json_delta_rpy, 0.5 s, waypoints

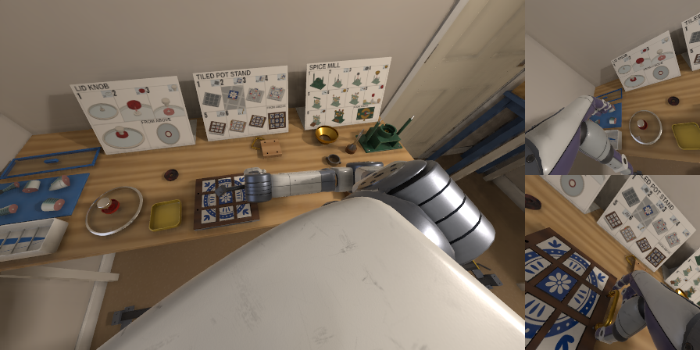R 393 -190 68, 0 -1 -100, 90 -44 0, 52, tips 15 1 125, 15 90 125, 6 45 63, -10 42 56, -22 42 51. L 522 275 448, 0 0 -100, -100 0 0, 96, tips 15 12 123, 21 -106 124, 4 -106 125, -13 -107 122, -28 -104 102. Base. Head -35 57. Camera 107 -40 661, 44 -31 -84, -57 -82 0

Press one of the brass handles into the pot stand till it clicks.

{"right": {"position": {"x": 0.5, "y": 0.8, "z": -5.2}, "grip": 0.38, "thumb": {"thumb_x": 0.2, "thumb_y": 9.0, "thumb_z": 0.1}, "index": {"index_x": 0.4, "index_y": -9.1, "index_z": 0.3}, "middle": {"middle_x": 0.0, "middle_y": 0.0, "middle_z": -0.1}, "ring": {"ring_x": -0.2, "ring_y": 0.2, "ring_z": -0.1}, "little": {"little_x": 0.4, "little_y": 0.0, "little_z": -0.2}}, "left": {"position": {"x": 0.3, "y": -0.2, "z": 0.1}}, "base": {"forward": -0.1, "left": -0.1, "turn_left": 0.0}}
